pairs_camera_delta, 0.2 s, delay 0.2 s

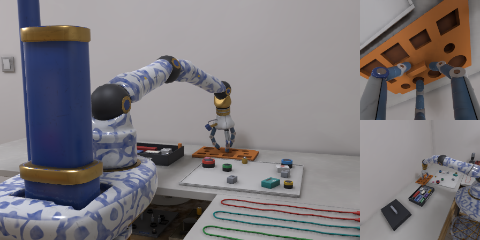R 193 112 1647, 9 94 34, -17 -33 93, 45, tips 0 -30 147, 26 15 147, -26 15 147. Base. Camera 401, -1 -99 -15

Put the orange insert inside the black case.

position x=+1 y=+8 z=+1 rotation rx=+0.1 ry=+0.0 rz=-0.1 grip=-8 thumb thumb_x=+0 thumb_y=+5 thumb_z=+0 index index_x=-4 index_y=-2 index_z=+0 middle middle_x=+5 middle_y=-2 middle_z=+0 | base forward=+0 left=+0 turn_left=+0.0
